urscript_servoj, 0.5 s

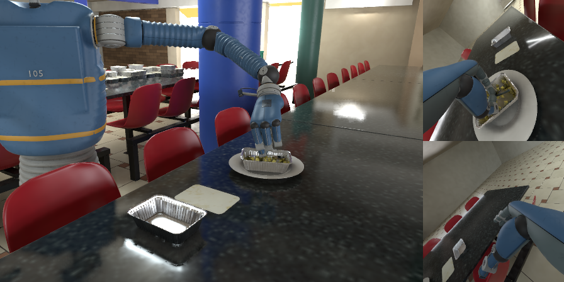R joints 120 44 39 124 -5 26 13, 655 -53 1016, 12 87 -48, 96 -22 -16, 154, tips 26 -17 196, 37 167 199, 7 168 200, -22 168 194. L joints 104 99 58 81 126 39 111, 507 836 813, 14 12 -98, -89 45 -8, 0, tips 29 -63 176, 33 -85 178, 11 -70 108, -18 -67 96. Torso joints 251. Camera 1534 434 1228, -93 18 -31, 19 98 0
servoj([2.0927, 0.7684, 0.6805, 2.1715, -0.0825, 0.4575, 0.2288]) # right
rq_move(0) # right
set_thumb([0.026, -0.017, 0.196]) # right
set_index([0.037, 0.167, 0.199]) # right
set_middle([0.007, 0.168, 0.200]) # right
set_ring([-0.022, 0.168, 0.194]) # right
servoj([1.8065, 1.7289, 1.0125, 1.4119, 2.2044, 0.6821, 1.9365]) # left
rq_move(255) # left
set_thumb([0.029, -0.063, 0.176]) # left
set_index([0.033, -0.085, 0.178]) # left
set_middle([0.011, -0.070, 0.108]) # left
set_ring([-0.018, -0.067, 0.096]) # left
set_torso([0.251])

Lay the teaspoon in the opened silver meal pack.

servoj([1.8068, 1.7265, 1.0034, 1.4097, 2.2132, 0.6731, 1.9275]) # left
set_thumb([0.030, -0.066, 0.175]) # left
set_index([0.033, -0.083, 0.177]) # left
set_middle([0.011, -0.071, 0.107]) # left
set_ring([-0.018, -0.067, 0.095]) # left
